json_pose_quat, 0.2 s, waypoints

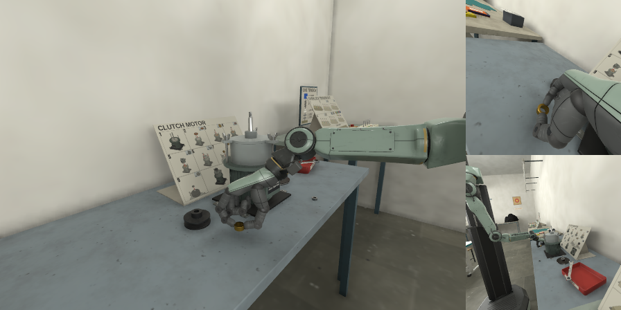R 12 569 25, -27 6 -96, -16 98 10, 9, tips 23 36 128, 24 75 131, 8 53 80, -14 50 71. Base. Camera -434 366 337, 88 42 -24, 42 -91 -4
{"arm": {"position": [0.012, 0.569, 0.025], "rotation": [0.133, 0.085, -0.987, -0.041], "gripper": 0.009, "thumb": [0.023, 0.036, 0.128], "index": [0.024, 0.075, 0.131], "middle": [0.008, 0.053, 0.080], "ring": [-0.014, 0.050, 0.071]}, "base": [0.000, 0.000, 0.000]}

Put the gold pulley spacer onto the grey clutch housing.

{"arm": {"position": [0.024, 0.572, 0.063], "rotation": [0.133, 0.085, -0.987, -0.040], "gripper": 0.006, "thumb": [0.022, 0.037, 0.127], "index": [0.024, 0.072, 0.130], "middle": [0.008, 0.052, 0.079]}}
